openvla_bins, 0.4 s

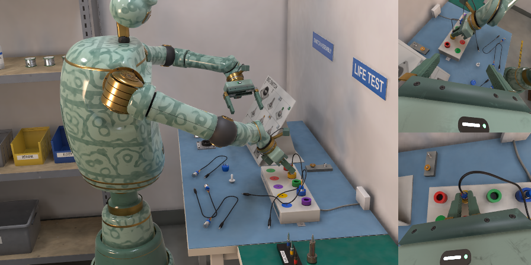R 330 131 1919, 67 63 40, 24 33 -91, 15. L 184 -94 2052, 28 84 -47, -94 15 -29, 110. Base. Camera 898, -4 -93 -35

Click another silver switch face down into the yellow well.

128 130 129 128 128 128 0 128 128 128 128 128 128 255 128 128 128
